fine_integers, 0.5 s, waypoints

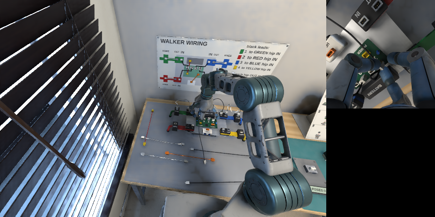R 619 72 99, 0 0 -100, 100 4 0, 3, tips 0 -13 155, 30 0 157, 0 9 156, -102 0 153. Base. Camera 17 179 804, 65 13 -75, 19 -98 0
61858,7161,9891,21724,22688,57,261,0,-1276,15532,3015,0,15729,0,886,15638,-10175,0,15323,0,0,0

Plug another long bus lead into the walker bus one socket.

61928,7090,8993,21793,22572,71,0,0,643,14403,3026,0,15724,0,-2317,13188,-10183,0,15315,-9,0,-16
